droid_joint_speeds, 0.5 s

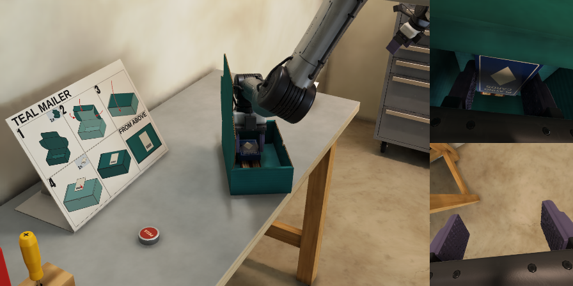R joints -33 3 61 106 49 -68 137, 102 -585 151, 46 -14 -87, -27 -96 1, 94. L joints 17 29 -60 89 29 -94 -4, 323 212 47, -20 28 -94, -83 -56 0, 57. Torso joints 636. Base. Camera -205 1327 778, 43 -75 -50, -86 -50 1

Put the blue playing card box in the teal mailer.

[0.00, 0.00, 0.00, 0.00, 0.00, 0.00, 0.00, 0.00, 0.00, -0.02, -0.01, -0.05, -0.01, 0.03, -0.01, 0.23, 0.000, 0.000, 0.000, 0.000]
